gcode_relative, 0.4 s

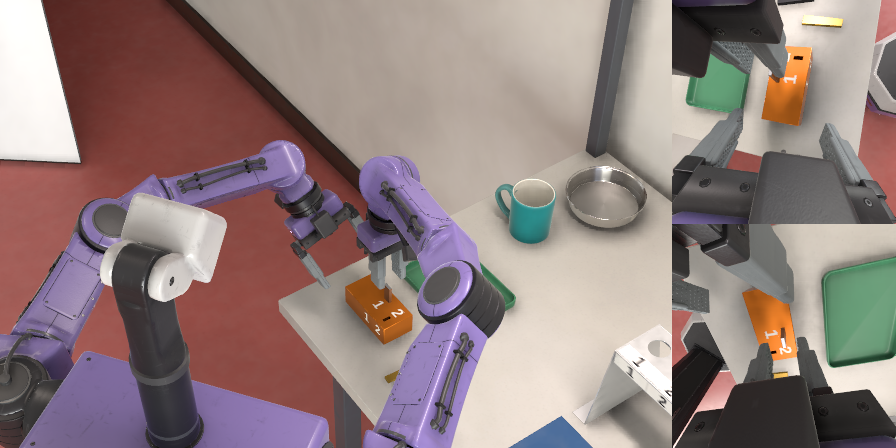R 620 -81 103, 0 0 -100, 79 -61 0, 32. L 636 0 90, -7 -55 -83, -76 57 -32, 94. Camera -608 -474 1472, 67 26 -70, 34 -94 -3

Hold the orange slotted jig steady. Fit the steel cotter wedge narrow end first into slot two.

T1 G91 G1 X0.4 Y0.1 Z-0.3
T2 G91 G1 X-0.6 Y-0.3 Z-0.1
